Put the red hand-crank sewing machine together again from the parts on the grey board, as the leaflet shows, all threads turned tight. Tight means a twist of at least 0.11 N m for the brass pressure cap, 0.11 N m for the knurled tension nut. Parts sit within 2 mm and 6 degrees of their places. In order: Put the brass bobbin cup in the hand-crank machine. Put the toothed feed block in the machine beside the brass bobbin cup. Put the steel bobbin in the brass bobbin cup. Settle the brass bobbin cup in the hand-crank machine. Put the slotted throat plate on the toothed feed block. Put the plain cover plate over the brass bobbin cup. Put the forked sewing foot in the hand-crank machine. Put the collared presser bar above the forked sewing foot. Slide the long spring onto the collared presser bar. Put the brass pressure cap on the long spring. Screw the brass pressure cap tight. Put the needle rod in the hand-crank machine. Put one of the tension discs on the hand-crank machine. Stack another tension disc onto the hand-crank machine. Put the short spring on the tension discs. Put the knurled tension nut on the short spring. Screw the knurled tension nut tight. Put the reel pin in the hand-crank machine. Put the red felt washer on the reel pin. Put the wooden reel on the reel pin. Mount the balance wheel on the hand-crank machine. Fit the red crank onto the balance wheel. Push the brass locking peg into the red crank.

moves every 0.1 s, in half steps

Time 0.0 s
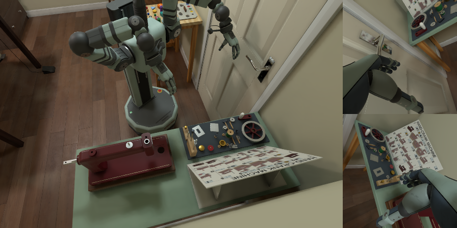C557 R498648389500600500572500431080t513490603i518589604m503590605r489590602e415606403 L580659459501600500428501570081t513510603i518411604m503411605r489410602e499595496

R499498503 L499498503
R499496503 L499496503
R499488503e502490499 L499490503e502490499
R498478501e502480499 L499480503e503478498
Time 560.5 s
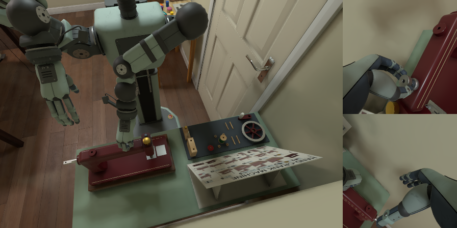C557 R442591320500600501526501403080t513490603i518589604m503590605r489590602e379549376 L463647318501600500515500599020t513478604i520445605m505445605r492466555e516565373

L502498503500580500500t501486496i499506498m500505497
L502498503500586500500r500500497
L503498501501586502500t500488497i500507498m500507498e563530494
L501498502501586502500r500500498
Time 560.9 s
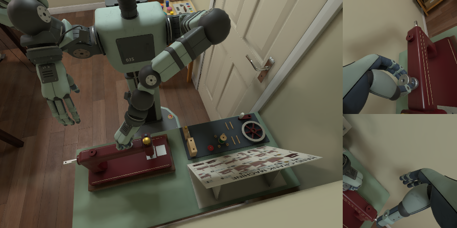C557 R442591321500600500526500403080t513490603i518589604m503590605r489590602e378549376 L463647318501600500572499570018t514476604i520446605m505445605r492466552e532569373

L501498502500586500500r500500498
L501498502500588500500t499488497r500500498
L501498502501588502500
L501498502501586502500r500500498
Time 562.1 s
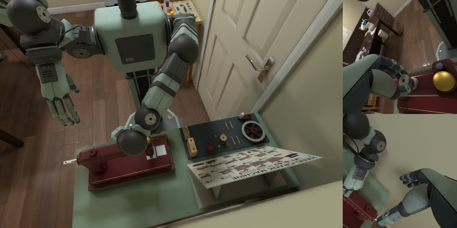C557 R442591321500600500526500403080t513490603i518589604m503590605r489590602e378549376 L464647318500600500574500433018t513476604i521446605m505445605r491465547e512583364

hold
Lt499491498i499505499m500505499
Lt500497499i500502499m500502499
Lt500501500i500499500m500499500
hold
Lt500501500i500499500m500499500
Lm500499500
Lt500503500i500497500m500497500
Lt499505500i499494500m500496500r501501502
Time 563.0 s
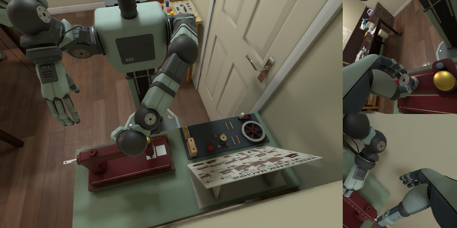C557 R442591320500600501526501403080t513490603i518589604m503590605r489590602e378549376 L463647318500600500575500433023t514478605i521443605m505443605r491464547e511583364

Lr501502505
Li499497500r501502505
Lt499501500r500501505
Lr500500504
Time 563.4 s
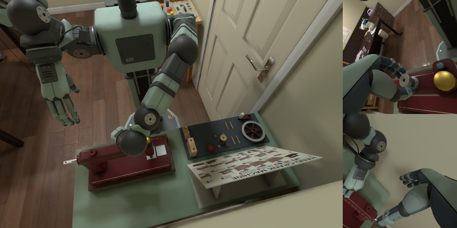C557 R442591320500600501526501403080t513490603i518589604m503590605r489590602e378549376 L463647318500600500575500433031t513483605i520438605m505439605r492466552e511583364

L502500503499496498500
L502498503499478498500
L502498503500456500500
L502498503500436500500
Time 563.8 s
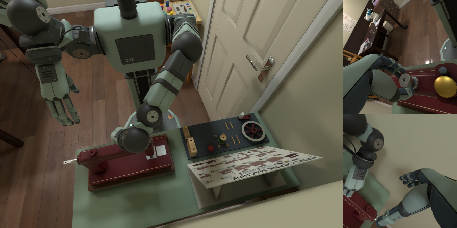C557 R442591320500600501526501403080t513490603i518589604m503590605r489590602e378549376 L463647318501600500585499447031t512483605i520438605m505439605r492466555e516580365

L503498505498420501500
L502496503498414501500e573480519
L502496503500414500500
L501498502499416498500
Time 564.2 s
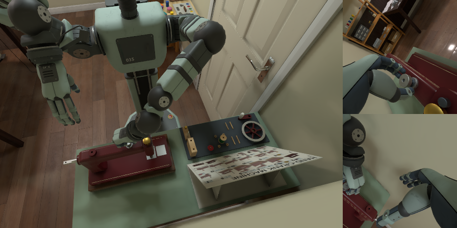C557 R442591321500600500526501403080t513490603i518589604m503590605r489590602e378549376 L464647318501600500600499508031t512483605i520438605m505439605r492466555e531574370

L499498503497416499500
L499498503498414501500e512486511
L501498502498412501500
L501498502497414499500
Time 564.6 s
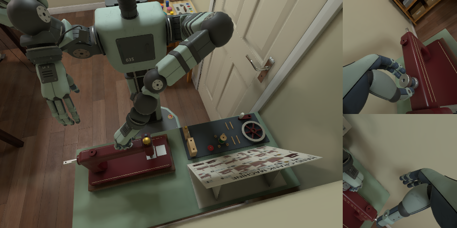C557 R442591321500600501526501403080t513490603i518589604m503590605r489590602e378549376 L464647318501600500573499568031t512483605i520438605m505439605r492466555e534570373

L498498501499414498500
L500498500500412500500e432486495
L499500503498416501500
L501500502497430499500
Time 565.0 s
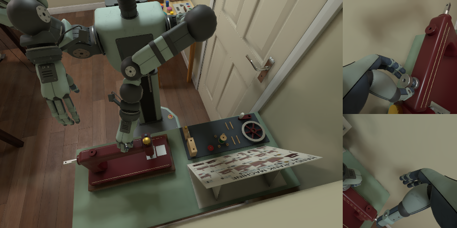C557 R442591321500600500526501403080t513490603i518589604m503590605r489590602e378549375 L464647318501600500517500599031t512483605i520438605m505439605r492466555e520566373

L501498502499444498500
L502498503500468500500
hold
hold
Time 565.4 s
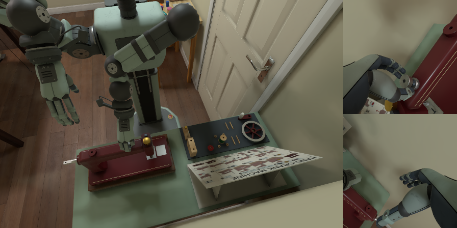C557 R442591320500600501526501403080t513490603i518589604m503590605r489590602e379549375 L464647318501600499491501600031t512483605i520438605m505439605r492466555e511566373

hold
hold
Lt500496500i500504500m500504500
L499500503501500502500t500495500i500505500m500505500
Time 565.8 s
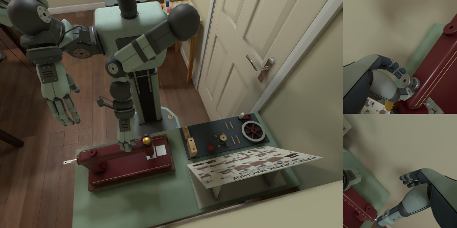C557 R442591320500600501526501403080t513490603i518589604m503590605r489590602e378549375 L464647318501600499491501600030t512482605i520439605m505440605r492466555e511566373

Lt500495500i500505500m500505500
Lt500495500i500505500m500505500
L502498503t500501500i500505500m500505500
L501498502500504500500t500501500i500505500m500505500
